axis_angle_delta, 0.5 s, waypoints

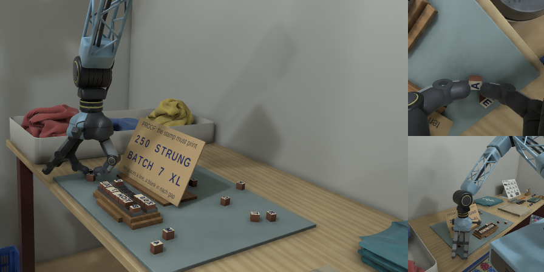R 477 217 29, 1 0 -100, -82 58 -1, 13, tips 0 -20 158, 30 114 166, 0 16 160, -30 118 163. Base. Camera 288 -922 443, 40 88 -25, 92 -39 8

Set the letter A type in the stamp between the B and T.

position: 0.0 -0.1 1.3; rotation: -0.19 -0.22 0.96 0.3; gripper: 0.0; thumb: 0.0 0.3 -0.1; index: 0.0 -0.6 0.4; middle: 0.0 -0.4 -0.2; ring: 0.0 -1.1 0.7
base: 0.0 0.0 0.0
